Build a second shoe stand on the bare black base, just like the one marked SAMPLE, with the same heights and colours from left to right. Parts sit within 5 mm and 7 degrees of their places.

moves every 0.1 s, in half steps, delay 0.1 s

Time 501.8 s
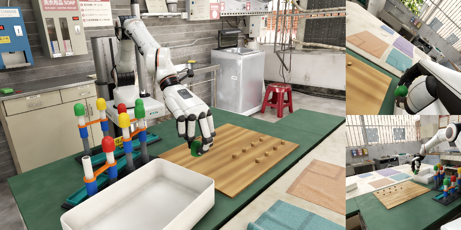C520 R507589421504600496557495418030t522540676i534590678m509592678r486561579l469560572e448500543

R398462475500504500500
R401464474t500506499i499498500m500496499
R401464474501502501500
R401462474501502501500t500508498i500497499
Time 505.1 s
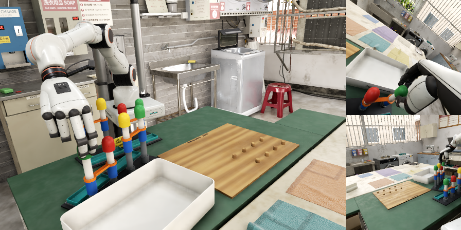C520 R435578402504600497553495415030t522540676i534590678m508592678r486561579l468559572e421508532

R501516501t500507498i500497499m500495498
R502520504t500506499
R500524503i499498500m500496499
R500518503t500507499
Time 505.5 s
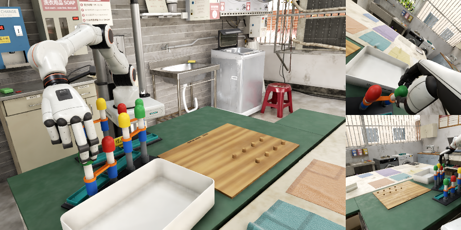C520 R435583402504600497553495415030t522539676i534590678m509591678r486561579l468559572e421509532

R500508503
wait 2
Rt500503499i500499499m500498499
R500502503t500499500i501500500m500499500
Ri500501500m500501500
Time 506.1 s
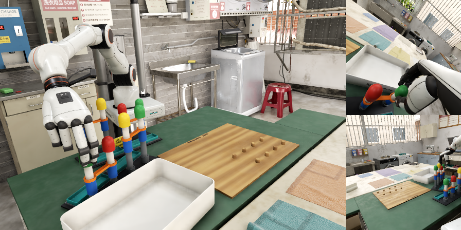C520 R435583402504600496553495415031t522539676i534590678m509592678r486561579l468559572e421509532

R500494503t500499500i500502500m500502500
R500468503t500498500i499503500m500503500
R499440504t500497500i500503500m500503500
R493420510t500492500i500510500m500509500r500498505l501498503
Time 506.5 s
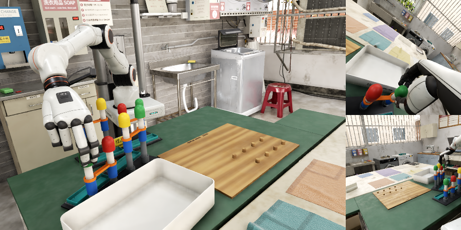C520 R435580402504600497553495415036t522537677i534593678m509594678r486561579l468559572e421508532

R485418516t500488500i500514500m500513500l501497505
R470420530t500485500i500517500m500516500r500496506l501497508
R456428541t500490500r500498507
R443436553i500505500r500499506l501500504
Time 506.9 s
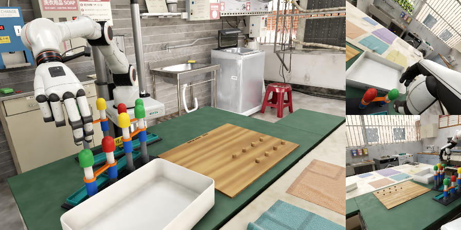C520 R430563406504600496553495415067t521522677i534611678m509611678r486557586l469556579e419502538

R437444559t500499500r500501505l501500502
R433452564r500500503l501500503
R433462564r500500503
R436474561
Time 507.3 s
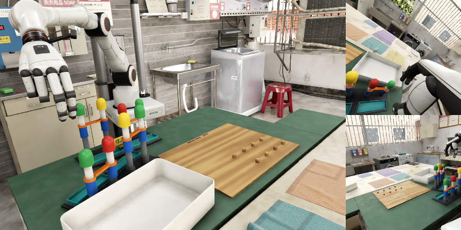C520 R416552418504600495553494415072t521520677i534613678m509614678r486557593l470555584e415493549

R444484555
R455492543
R467496533
R482498519
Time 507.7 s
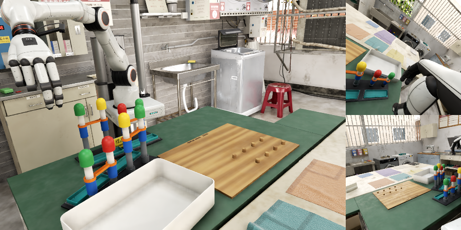C520 R405548428505600496553494415072t521520677i534613678m509614678r486557594l470555584e413489556

hold
hold
hold
hold
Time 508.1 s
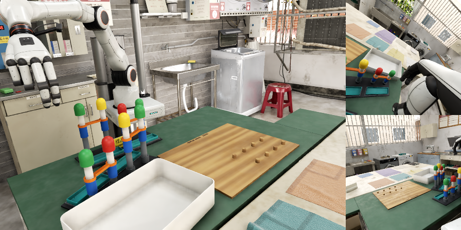C520 R404548430504600496553495415072t521520677i534613678m509614678r486557594l470556584e413489556

hold
hold
hold
hold
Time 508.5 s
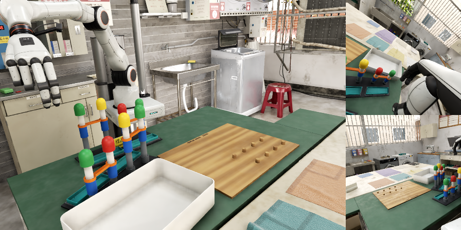C520 R404548430504600497553495415072t521520677i534613678m509614678r486557594l470556584e413489556

hold
hold
hold
hold
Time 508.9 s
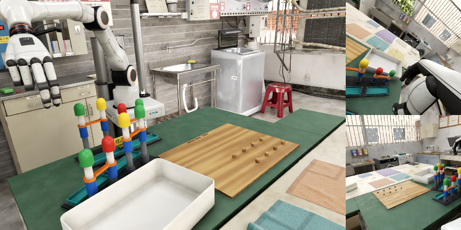C520 R404549430504600497553495415072t521520677i534613678m509614678r486557594l470556584e413489556

done
